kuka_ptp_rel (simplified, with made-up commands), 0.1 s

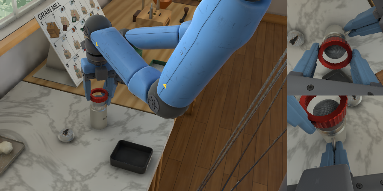R joints -10 30 42 46 -81 -107, 531 26 62, -20 68 -70, 96 28 0, 6. L joints -18 17 87 0 -103 165, 516 76 127, 0 0 -100, -55 -84 0, 59. Torso joints 746. Base. Camera -93 748 783, 44 -68 -59, -81 -59 7

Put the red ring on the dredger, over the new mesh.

R: GRIP(0.0)
L: PTP_REL {A1 0.01, A2 -0.03, A3 -0.82, A4 0.00, A5 0.84, A6 -0.02}
L: GRIP(45.2)
